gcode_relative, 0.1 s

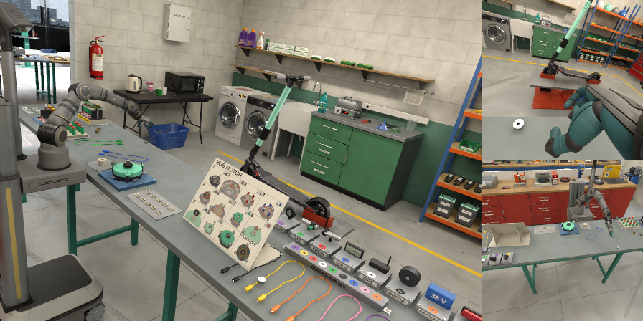R 664 182 143, 24 43 -87, 87 -49 0, 23, tips 13 15 91, 13 65 91, 6 36 62. Base. Camera -474 -1664 773, 71 62 -34, 69 -71 15

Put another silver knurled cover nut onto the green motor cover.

G91 G1 X9.3 Y10.6 Z-17.6 A1.3 B-0.8 C0.5 S23.2
